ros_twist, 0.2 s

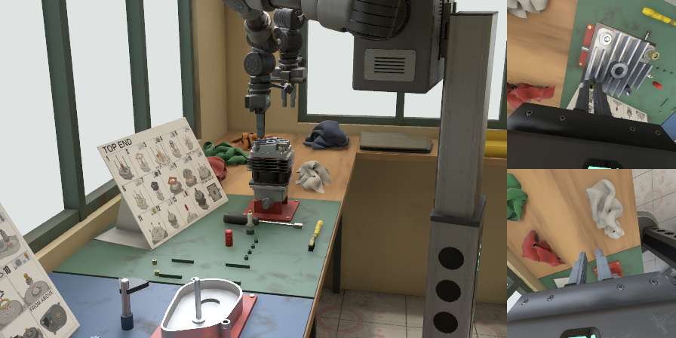R 491 -309 1083, 0 0 -100, -100 -7 0, 18. L 472 -39 1039, -1 1 -100, -27 96 1, 9. Base. Camera -261 1545 1435, 41 -87 -28, -90 -43 -1

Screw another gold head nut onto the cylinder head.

right_twist: {linear: {x: 0.000, y: 0.000, z: 0.000}, angular: {x: 0.00, y: 0.00, z: 0.00}}
right_gripper: {position: 0.018}
left_twist: {linear: {x: 0.000, y: 0.000, z: 0.000}, angular: {x: 0.00, y: 0.01, z: 0.01}}
left_gripper: {position: 0.016}
cmd_vel: {linear: {x: 0.000, y: 0.000}, angular: {z: 0.00}}
